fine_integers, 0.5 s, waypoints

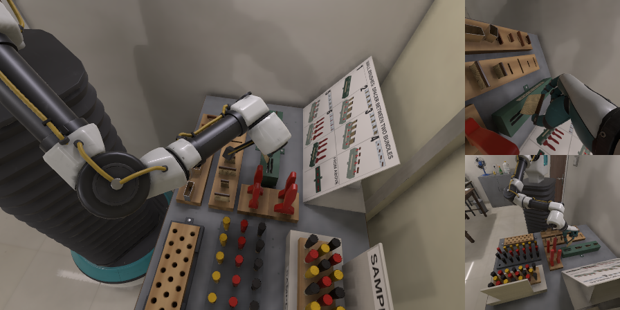R 430 -460 103, 33 -18 -93, 48 88 0, 32, tips 15 14 124, 15 78 125, 6 45 63, -10 42 56, -22 42 51. Base. Camera 14 -706 704, 43 39 -81, 70 -71 3
42994,-45958,10322,6792,26848,-1316,3224,1517,1418,12429,1522,7824,12507,609,4462,6283,-1039,4220,5591,-2208,4204,5090,0,0,0

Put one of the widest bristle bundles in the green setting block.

43074,-49198,9991,12082,25105,-2365,1699,1729,3693,12029,1689,5720,12106,609,4464,6274,-1061,4242,5577,-2154,4161,5117,3,5,4
